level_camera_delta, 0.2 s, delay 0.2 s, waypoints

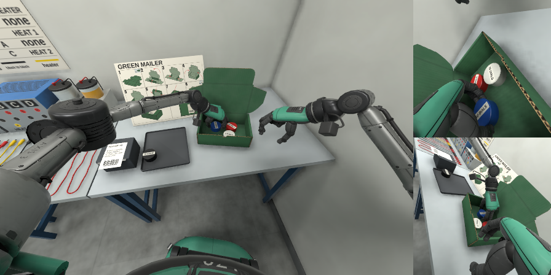R 224 364 330, -8 100 6, -76 -10 64, 50, tips 15 15 124, 24 80 125, 6 79 125, -10 40 67, -22 39 59. L 40 482 507, -2 97 26, -100 -1 -3, 47, tips 15 -15 124, 24 -77 125, 6 -78 125, -10 -43 56, -22 -42 51. Base. Head 8 42. Camera 508, -1 75 66, 100 2 0

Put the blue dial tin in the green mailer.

R500500500500500500501t500500500i500500500m500500499r500500500l501500499 L500496500500500500503t500501500i500498500m500498500r500500500l501501501 B500500500 E499499
